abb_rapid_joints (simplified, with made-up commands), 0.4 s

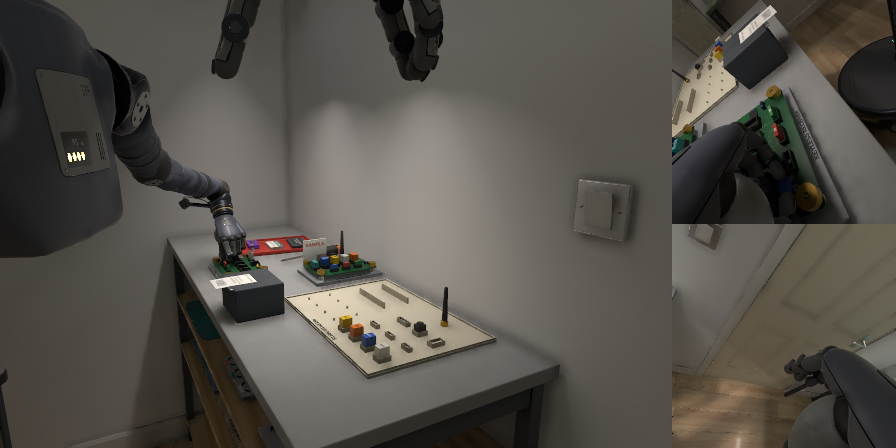R joints 118 73 -77 131 91 -95 58, 400 -270 454, 0 0 -100, 100 0 0, 96, tips 15 -12 123, 21 106 124, 4 106 125, -13 107 122, -28 104 102. L joints -24 62 33 33 98 -97 -134, 156 700 24, 0 0 -100, -45 89 0, 6, tips 18 -31 107, 18 -61 108, 7 -43 69, -10 -40 61, -21 -39 56. Torso joints 820. Base. Camera 390 -574 414, 6 97 -21, 100 -6 0
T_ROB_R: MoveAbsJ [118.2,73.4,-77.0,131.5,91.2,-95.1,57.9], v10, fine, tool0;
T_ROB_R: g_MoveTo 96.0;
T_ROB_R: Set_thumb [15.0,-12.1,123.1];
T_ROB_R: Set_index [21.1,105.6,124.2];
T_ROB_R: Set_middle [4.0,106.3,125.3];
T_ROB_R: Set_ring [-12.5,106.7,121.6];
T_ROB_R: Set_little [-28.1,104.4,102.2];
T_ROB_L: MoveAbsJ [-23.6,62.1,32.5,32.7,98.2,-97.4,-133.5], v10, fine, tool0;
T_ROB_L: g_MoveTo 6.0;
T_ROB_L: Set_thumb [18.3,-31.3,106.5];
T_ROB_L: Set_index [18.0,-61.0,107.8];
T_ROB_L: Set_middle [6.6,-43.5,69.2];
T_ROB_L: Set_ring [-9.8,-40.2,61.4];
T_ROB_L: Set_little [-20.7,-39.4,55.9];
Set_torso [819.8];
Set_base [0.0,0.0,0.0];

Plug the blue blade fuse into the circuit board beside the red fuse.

T_ROB_L: MoveAbsJ [-24.4,62.1,33.2,33.5,98.4,-97.5,-133.1], v10, fine, tool0;
T_ROB_L: g_MoveTo 0.0;
T_ROB_L: Set_thumb [18.3,-37.0,103.3];
T_ROB_L: Set_index [19.2,-53.9,104.5];
T_ROB_L: Set_middle [6.6,-43.5,65.4];
T_ROB_L: Set_ring [-9.8,-41.2,57.6];
T_ROB_L: Set_little [-20.9,-39.7,53.2];
